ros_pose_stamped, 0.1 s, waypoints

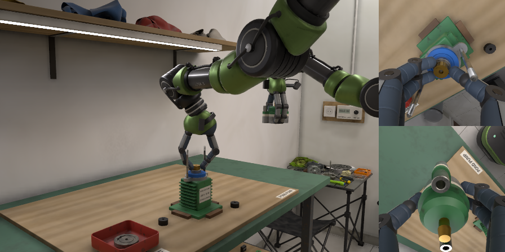R 592 -372 249, 0 0 -100, -75 66 0, 49, tips 0 -33 145, 12 34 146, -12 33 147. L 639 2 143, 6 5 -100, -71 -70 -8, 18, tips 0 19 143, 12 -17 146, -12 -16 145. Base. Camera 60 715 366, 64 -76 -12, -76 -65 0
right_pose: {position: {x: 0.5921, y: -0.3719, z: 0.2489}, orientation: {x: -0.412, y: 0.911, z: -0.001, w: 0.001}}
right_gripper: {position: 0.0490}
right_thumb: {thumb_x: 0.0000, thumb_y: -0.0326, thumb_z: 0.1449}
right_index: {index_x: 0.0115, index_y: 0.0337, index_z: 0.1463}
right_middle: {middle_x: -0.0115, middle_y: 0.0332, middle_z: 0.1466}
left_pose: {position: {x: 0.6395, y: 0.0024, z: 0.1431}, orientation: {x: -0.921, y: 0.387, z: -0.016, w: 0.034}}
left_gripper: {position: 0.0178}
left_thumb: {thumb_x: 0.0000, thumb_y: 0.0186, thumb_z: 0.1433}
left_index: {index_x: 0.0115, index_y: -0.0168, index_z: 0.1456}
left_middle: {middle_x: -0.0115, middle_y: -0.0159, middle_z: 0.1455}
base: {forward: 0.0000, left: 0.0000, turn_left: 0.000}

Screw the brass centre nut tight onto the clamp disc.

right_pose: {position: {x: 0.5924, y: -0.3722, z: 0.2495}, orientation: {x: -0.418, y: 0.908, z: 0.001, w: -0.001}}
right_gripper: {position: 0.0338}
right_thumb: {thumb_x: 0.0000, thumb_y: -0.0116, thumb_z: 0.1389}
right_index: {index_x: 0.0115, index_y: 0.0145, index_z: 0.1421}
right_middle: {middle_x: -0.0115, middle_y: 0.0158, middle_z: 0.1432}
left_pose: {position: {x: 0.6380, y: 0.0023, z: 0.1431}, orientation: {x: -0.936, y: 0.351, z: -0.013, w: 0.031}}
left_gripper: {position: 0.0197}
left_thumb: {thumb_x: 0.0000, thumb_y: 0.0176, thumb_z: 0.1438}
left_index: {index_x: 0.0115, index_y: -0.0193, index_z: 0.1456}
left_middle: {middle_x: -0.0115, middle_y: -0.0189, middle_z: 0.1455}
base: {forward: 0.0002, left: -0.0006, turn_left: 0.000}
